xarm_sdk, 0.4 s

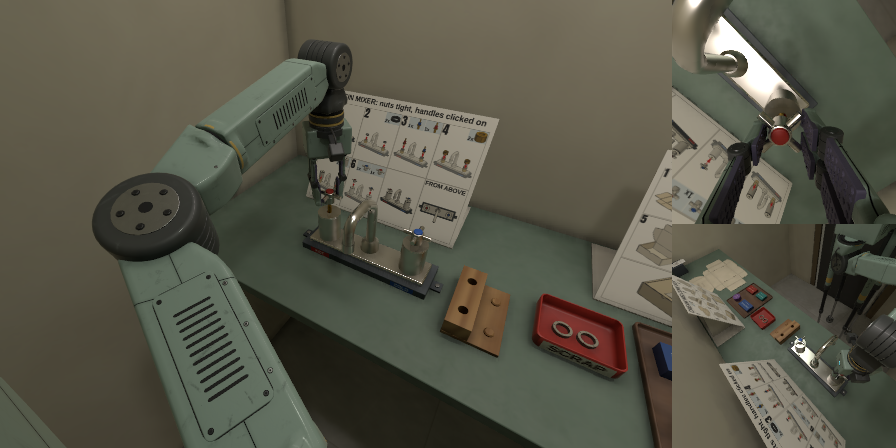R 697 347 151, 0 0 -100, -71 71 0, 36. Base. Head 31 40. Camera 229 44 523, 66 40 -64, 52 -86 0
arm.set_servo_cartesian([697.4, 347.1, 150.6, -179.9, -0.2, -135.0])
arm.set_gripper_position(252)
base.move(0.0, 0.0, 0.0)
head.move(31.2, 39.6)

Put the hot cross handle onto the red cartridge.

arm.set_servo_cartesian([697.2, 347.4, 139.0, -179.9, -0.2, -135.0])
arm.set_gripper_position(154)
base.move(0.1, 0.1, 0.0)
